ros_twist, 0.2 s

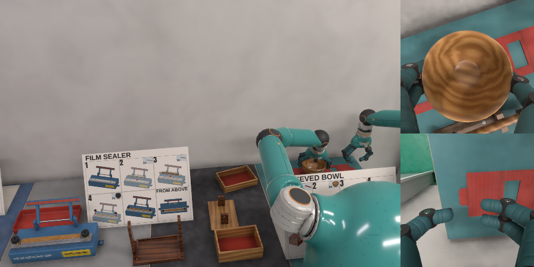R 624 -252 53, -1 5 -100, -3 100 5, 34, tips 0 -26 129, 12 25 130, -12 25 130. L 617 -54 56, 41 -15 -90, -35 -94 0, 103, tips 0 62 145, 12 -60 146, -12 -57 147. Base. Camera -650 520 1094, 84 -4 -55, -6 -100 -3

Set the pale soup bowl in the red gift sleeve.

right_twist: {linear: {x: 0.000, y: 0.000, z: 0.000}, angular: {x: 0.00, y: 0.00, z: 0.00}}
right_gripper: {position: 0.034}
right_thumb: {thumb_x: 0.000, thumb_y: 0.000, thumb_z: 0.000}
right_index: {index_x: 0.000, index_y: 0.000, index_z: 0.000}
right_middle: {middle_x: 0.000, middle_y: 0.000, middle_z: 0.000}
left_twist: {linear: {x: 0.000, y: 0.001, z: -0.006}, angular: {x: 0.00, y: 0.00, z: 0.00}}
left_gripper: {position: 0.088}
left_thumb: {thumb_x: 0.000, thumb_y: 0.015, thumb_z: 0.001}
left_index: {index_x: 0.000, index_y: -0.015, index_z: 0.000}
left_middle: {middle_x: 0.000, middle_y: -0.019, middle_z: -0.001}
cmd_vel: {linear: {x: 0.000, y: 0.000}, angular: {z: 0.00}}
